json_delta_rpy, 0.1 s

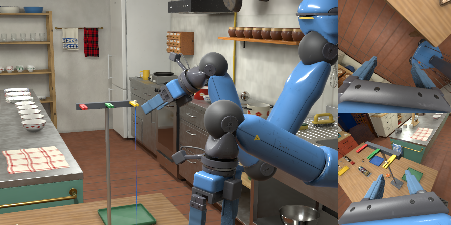R 456 -498 1294, 37 -74 -56, -90 -44 0, 58. L 628 -39 1132, 6 -4 -100, -98 -21 -5, 94. Camera 1202 598 1535, -58 -79 -19, -81 59 0

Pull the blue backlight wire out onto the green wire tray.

{"right": {"position": {"x": 6.8, "y": -3.5, "z": -5.7}, "rotation": {"roll": 0.8, "pitch": 0.3, "yaw": 0.0}, "grip": 0.41}}
